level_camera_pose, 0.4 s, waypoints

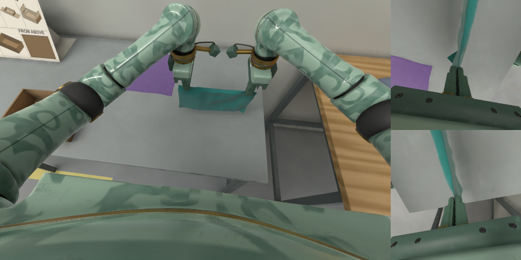R 181 444 373, 0 100 0, 10 0 99, 2. L -30 441 393, 1 100 2, -11 2 -99, 2. Base. Head 7 63. Camera 1400, 0 89 45, 100 0 0
R545611343500600500510500599002 L492610348501600502489502401002 B500500500 E500500

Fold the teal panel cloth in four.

R548612348500600502510498599000 L495612353501600503489503401001 E498500
